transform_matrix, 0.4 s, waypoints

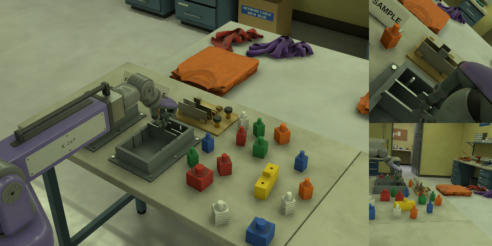R 626 231 96, -3 0 -100, 92 40 -2, 0, tips 15 39 122, 23 53 121, 6 53 123, -8 28 64, -17 31 56. Base. Camera 2 -1077 1115, 39 72 -58, 87 -50 -3
matrix: -0.395 0.918 -0.027 0.626 0.918 0.396 0.001 0.231 0.012 -0.025 -1.000 0.096; gripper: 0.000; thumb: 0.015 0.039 0.122; index: 0.023 0.053 0.121; middle: 0.006 0.053 0.123; ring: -0.008 0.028 0.064; little: -0.017 0.031 0.056
base: 0.000 0.000 0.000

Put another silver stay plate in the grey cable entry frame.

matrix: -0.395 0.918 -0.027 0.626 0.918 0.396 0.001 0.231 0.011 -0.025 -1.000 0.080; thumb: 0.015 0.049 0.118; index: 0.023 0.050 0.120; middle: 0.006 0.047 0.120; ring: -0.008 0.029 0.064; little: -0.016 0.031 0.057
